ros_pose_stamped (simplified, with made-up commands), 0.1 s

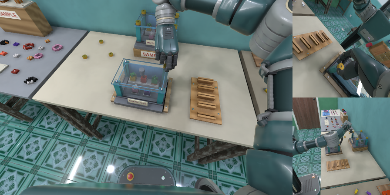R 499 -69 117, -1 0 -100, -99 -14 1, 16, tips 15 32 123, 25 61 124, 6 64 124, -10 41 58, -21 40 53. Base. Head 2 57. Camera 124 0 454, 55 2 -84, 4 -100 0
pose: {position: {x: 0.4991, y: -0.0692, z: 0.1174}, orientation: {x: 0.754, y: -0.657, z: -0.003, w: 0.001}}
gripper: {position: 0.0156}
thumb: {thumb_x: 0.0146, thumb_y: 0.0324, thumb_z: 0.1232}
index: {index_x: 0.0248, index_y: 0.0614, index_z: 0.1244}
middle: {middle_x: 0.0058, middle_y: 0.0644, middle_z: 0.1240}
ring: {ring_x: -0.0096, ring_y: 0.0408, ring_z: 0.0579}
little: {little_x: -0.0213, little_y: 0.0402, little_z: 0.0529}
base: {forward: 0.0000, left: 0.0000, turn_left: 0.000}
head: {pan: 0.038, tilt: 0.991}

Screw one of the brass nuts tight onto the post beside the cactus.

pose: {position: {x: 0.4991, y: -0.0674, z: 0.1160}, orientation: {x: 0.709, y: -0.705, z: -0.001, w: -0.002}}
gripper: {position: 0.0007}
thumb: {thumb_x: 0.0175, thumb_y: 0.0578, thumb_z: 0.1131}
index: {index_x: 0.0221, index_y: 0.0510, index_z: 0.1207}
middle: {middle_x: 0.0054, middle_y: 0.0501, middle_z: 0.1187}
ring: {ring_x: -0.0096, ring_y: 0.0416, ring_z: 0.0563}
little: {little_x: -0.0212, little_y: 0.0407, little_z: 0.0521}
head: {pan: 0.036, tilt: 0.991}
